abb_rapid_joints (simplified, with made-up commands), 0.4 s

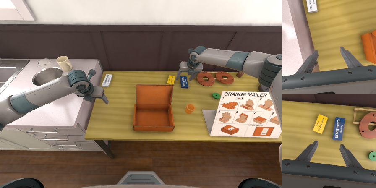R joints 80 35 -104 69 79 -57 45, 780 -313 935, 26 -1 -97, -9 -100 -1, 84. L joints 48 49 -64 119 51 -88 56, 561 254 962, 26 -3 -97, -10 -99 0, 84. Torso joints 867. Base. Head 0 52. Camera 133 0 1585, 61 0 -79, 0 -100 0
T_ROB_R: MoveAbsJ [80.2,35.2,-104.2,68.6,78.9,-56.8,44.6], v10, fine, tool0;
T_ROB_R: g_MoveTo 84.2;
T_ROB_L: MoveAbsJ [48.5,49.1,-63.8,119.0,51.1,-87.5,55.8], v10, fine, tool0;
T_ROB_L: g_MoveTo 83.9;
Set_torso [867.4];
Set_base [0.0,0.0,0.0];
Set_head [0.0,51.9];

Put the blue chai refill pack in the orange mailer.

T_ROB_R: MoveAbsJ [80.5,35.7,-104.4,69.8,78.5,-56.9,45.4], v300, fine, tool0;
T_ROB_L: MoveAbsJ [48.3,49.5,-63.8,119.7,51.0,-87.6,56.2], v300, fine, tool0;
Set_base [72.5,-37.4,-0.2];
